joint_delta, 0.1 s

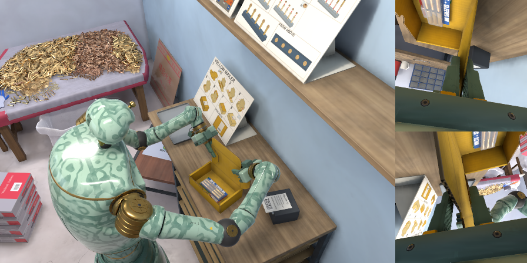R joints 70 29 -58 69 136 -94 -43, 559 -87 170, -15 75 -65, -98 -19 0, 26. L joints 39 12 -18 96 97 -108 -11, 527 53 149, 14 -75 -65, 98 18 0, 7. Torso joints 309. Base. Camera 21 -848 1346, 30 64 -71, 89 -46 -4

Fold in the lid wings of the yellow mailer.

R523527508493543456510503 L499500500500498501501494 B500500500
